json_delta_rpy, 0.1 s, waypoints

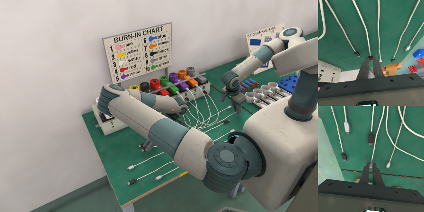R 474 -290 842, -1 -39 -92, 100 -4 0, 12. L 502 281 844, 5 68 -73, -100 7 0, 16. Base. Camera -161 535 1657, 70 -35 -62, -49 -87 -5

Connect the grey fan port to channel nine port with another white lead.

{"right": {"position": {"x": -8.1, "y": 6.3, "z": 34.3}, "rotation": {"roll": -0.3, "pitch": 0.1, "yaw": -0.4}, "grip": 0.00}, "left": {"position": {"x": -20.9, "y": -9.7, "z": 33.2}, "rotation": {"roll": -0.3, "pitch": 0.3, "yaw": 0.8}, "grip": 0.00}, "base": {"forward": -0.7, "left": 0.0, "turn_left": 0.0}}
